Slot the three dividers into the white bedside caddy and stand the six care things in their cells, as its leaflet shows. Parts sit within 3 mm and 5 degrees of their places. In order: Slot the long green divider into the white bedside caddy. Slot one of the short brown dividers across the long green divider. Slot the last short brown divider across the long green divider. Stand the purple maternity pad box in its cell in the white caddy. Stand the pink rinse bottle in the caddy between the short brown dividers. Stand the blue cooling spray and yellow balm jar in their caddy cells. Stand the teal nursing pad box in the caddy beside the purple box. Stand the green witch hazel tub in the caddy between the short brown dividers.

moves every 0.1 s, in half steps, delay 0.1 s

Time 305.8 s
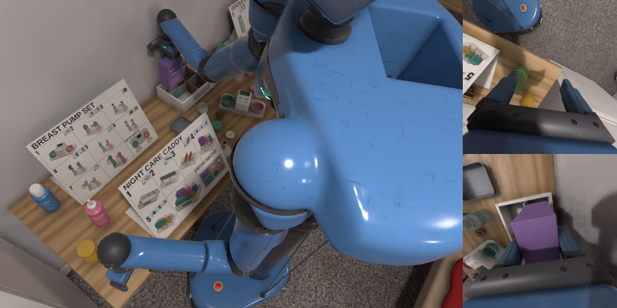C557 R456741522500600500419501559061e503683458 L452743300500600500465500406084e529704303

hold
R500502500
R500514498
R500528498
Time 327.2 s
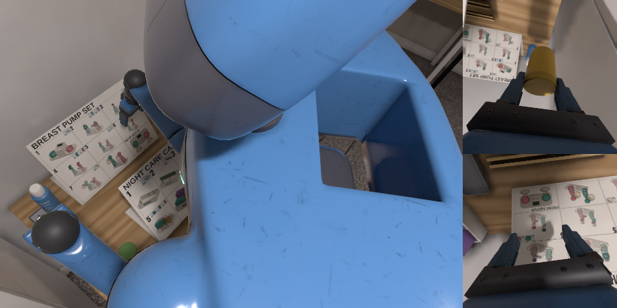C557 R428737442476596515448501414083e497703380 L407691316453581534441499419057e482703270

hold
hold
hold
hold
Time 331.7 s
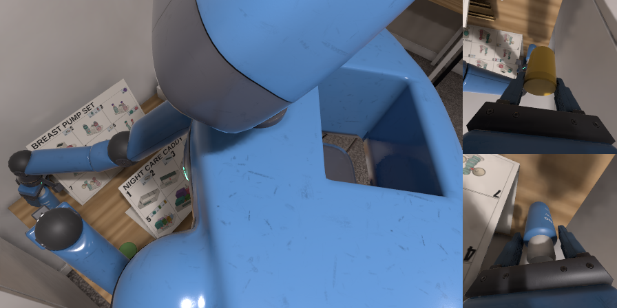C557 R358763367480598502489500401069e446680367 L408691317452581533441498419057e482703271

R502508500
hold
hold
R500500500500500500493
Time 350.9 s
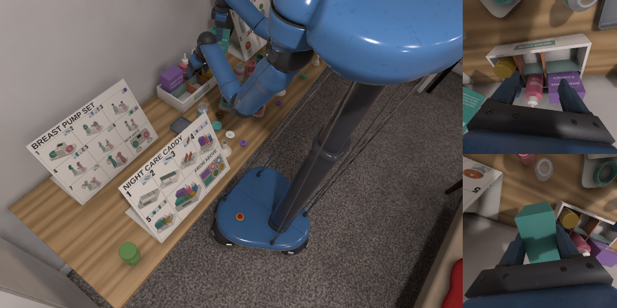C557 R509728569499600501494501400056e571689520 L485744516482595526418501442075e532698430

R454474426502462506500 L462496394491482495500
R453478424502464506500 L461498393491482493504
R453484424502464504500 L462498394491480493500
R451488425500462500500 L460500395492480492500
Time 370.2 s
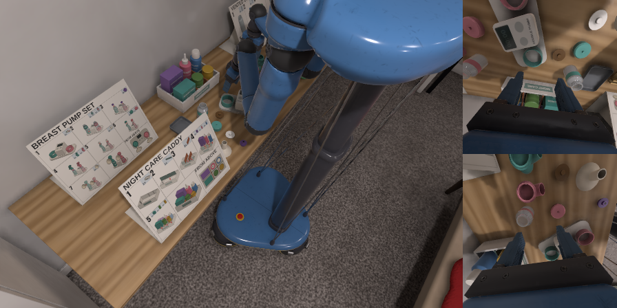C557 R548743550500600500581500441062e603704496 L524746503483598512441500419062e545703418

done
